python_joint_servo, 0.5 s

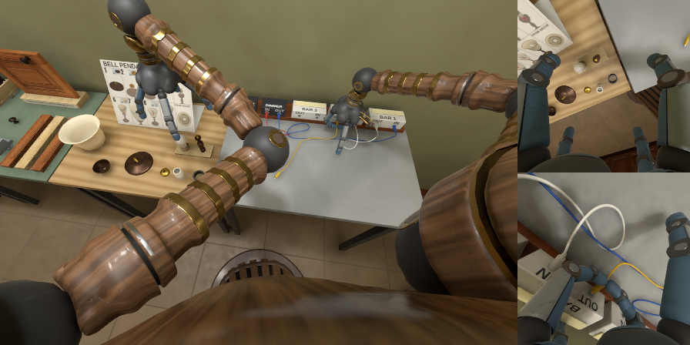R joints 65 86 -116 92 80 -60 -40, 675 -500 35, 9 -4 -100, 33 94 0, 1, tips 0 -4 162, 134 0 167, 1 17 162, -139 0 163. L joints -54 69 69 107 -74 -115 44, 657 166 287, 0 0 -100, 0 -100 0, 195, tips 0 110 179, 110 0 179, 0 -110 179, -110 0 179. Torso joints 424. Base. Camera 101 -16 800, 47 -8 -88, -18 -98 0
right.servo_j([1.136, 1.508, -2.030, 1.604, 1.394, -1.051, -0.692])
right.gripper.move(0.001)
right.move_thumb(0.000, -0.004, 0.162)
right.move_index(0.134, 0.000, 0.167)
right.move_middle(0.001, 0.017, 0.162)
right.move_ring(-0.139, 0.000, 0.163)
left.servo_j([-0.936, 1.202, 1.201, 1.876, -1.296, -2.014, 0.764])
left.gripper.move(0.195)
left.move_thumb(0.000, 0.110, 0.179)
left.move_index(0.110, 0.000, 0.179)
left.move_middle(0.000, -0.110, 0.179)
left.move_ring(-0.110, 0.000, 0.179)
torso.move(0.424)
base.move(0.000, 0.000, 0.000)

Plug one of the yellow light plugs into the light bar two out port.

right.servo_j([1.128, 1.505, -2.026, 1.585, 1.408, -1.058, -0.709])
right.gripper.move(0.000)
right.move_thumb(0.000, -0.003, 0.162)
right.move_middle(-0.001, 0.016, 0.162)
right.move_ring(-0.136, 0.000, 0.166)
left.servo_j([-0.936, 1.202, 1.201, 1.874, -1.296, -2.014, 0.765])
